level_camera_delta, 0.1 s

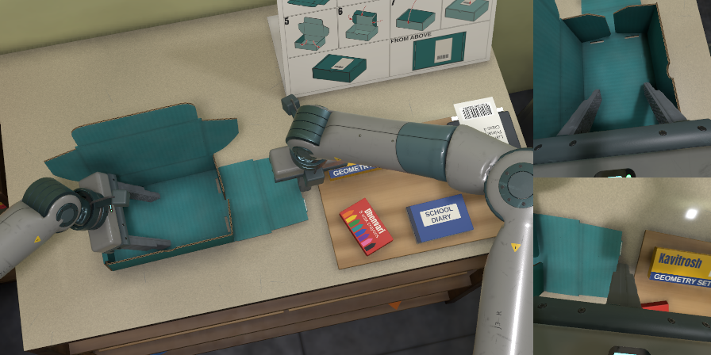R 75 1308 426, 0 100 0, 97 0 24, 0. L -201 1305 353, 50 85 14, 26 0 -97, 83. Base. Camera 1324, 0 95 32, 100 0 0

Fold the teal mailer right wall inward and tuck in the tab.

R494485499496500516501 L498517498500500503501 B500500500
